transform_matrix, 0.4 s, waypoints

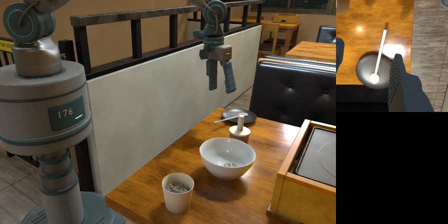R 569 321 155, 5 4 -100, -95 32 -4, 67. Camera 948 -516 467, -52 75 -41, 82 57 0
matrix: -0.322 -0.945 0.054 0.569 -0.945 0.324 0.039 0.321 -0.055 -0.039 -0.998 0.155; gripper: 0.067

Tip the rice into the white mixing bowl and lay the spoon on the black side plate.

matrix: -0.322 -0.946 0.049 0.568 -0.945 0.324 0.036 0.320 -0.050 -0.035 -0.998 0.159; gripper: 0.068
